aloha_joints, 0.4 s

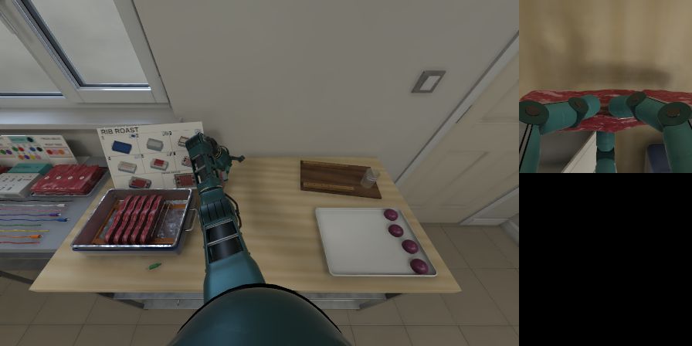R joints -21 53 55 -32 -83 -128, 657 161 79, 0 0 -100, -83 56 0, 18, tips 0 -15 150, 11 6 149, -22 13 153. Torso joints 604. Base. Head 0 47. Camera 111 0 698, 68 0 -73, 0 -100 0
[-0.369, 0.930, 0.957, -0.560, -1.455, -2.239, 0.12, 0.000, -0.015, 0.150, 0.011, 0.006, 0.149, -0.022, 0.013, 0.153, 0.604, 0.000, 0.000, 0.000, -0.001, 0.821]

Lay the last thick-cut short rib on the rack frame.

[-0.414, 0.801, 1.393, -0.576, -1.736, -2.373, 0.02, 0.000, -0.006, 0.146, 0.001, 0.000, 0.143, 0.002, -0.001, 0.141, 0.604, 0.000, 0.000, 0.000, -0.001, 0.822]
